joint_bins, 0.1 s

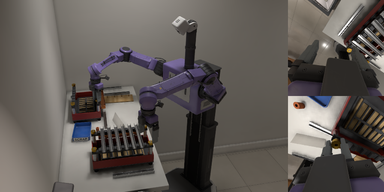R joints 120 63 61 93 -43 -106 48, 523 -372 1047, 0 0 -100, 21 -98 0, 27. L joints 141 18 17 64 5 -98 36, 602 301 1162, 0 0 -100, 0 -100 0, 94. Torso joints 781. Base. Camera 1298 1228 1975, -52 -72 -46, -81 59 -1

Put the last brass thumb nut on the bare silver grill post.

128 128 128 129 128 128 128 3 128 128 128 128 128 128 128 255 128 128 128 128
